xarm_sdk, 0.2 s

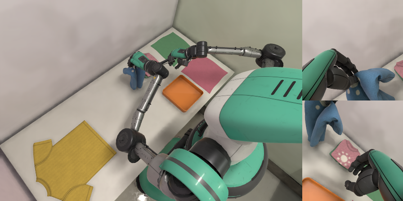R 446 -271 194, 0 -1 -100, 100 8 0, 21, tips 15 28 125, 21 64 125, 4 64 125, -13 65 122, -28 67 109. L 575 -93 236, 43 -1 -90, -90 5 -43, 0, tips 13 -40 125, 21 -55 125, 4 -54 126, -12 -48 122, -27 -50 109. Base. Camera 140 344 992, 26 -39 -88, -71 -69 10
right.set_servo_cartesian([445.8, -271.2, 194.1, 179.9, 0.4, 94.8])
right.set_gripper_position(185)
right.move_thumb(15.0, 28.4, 124.6)
right.move_index(20.8, 64.3, 125.1)
right.move_middle(3.9, 64.4, 125.1)
right.move_ring(-12.7, 64.9, 121.9)
right.move_little(-27.8, 67.1, 109.4)
left.set_servo_cartesian([575.0, -92.9, 235.7, -154.6, 0.7, -92.7])
left.set_gripper_position(0)
left.move_thumb(13.1, -40.1, 124.6)
left.move_index(21.4, -55.5, 125.4)
left.move_middle(4.3, -53.5, 126.4)
left.move_ring(-12.0, -47.8, 121.9)
left.move_little(-27.2, -49.9, 108.8)
base.move(0.0, 0.0, 0.0)

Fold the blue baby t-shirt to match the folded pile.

right.set_servo_cartesian([445.7, -271.0, 194.2, 179.9, 0.4, 94.8])
right.set_gripper_position(184)
right.move_thumb(15.2, 28.2, 124.5)
right.move_index(20.8, 64.4, 125.1)
right.move_middle(4.0, 65.0, 125.2)
right.move_little(-27.3, 67.7, 109.7)
left.set_servo_cartesian([580.3, -94.8, 236.4, -154.2, 0.7, -90.7])
left.move_thumb(17.0, -62.4, 115.5)
left.move_index(20.2, -44.1, 120.8)
left.move_middle(4.6, -46.3, 122.7)
left.move_ring(-12.0, -47.7, 121.9)
left.move_little(-27.5, -49.3, 108.7)
base.move(0.1, 0.2, 0.0)
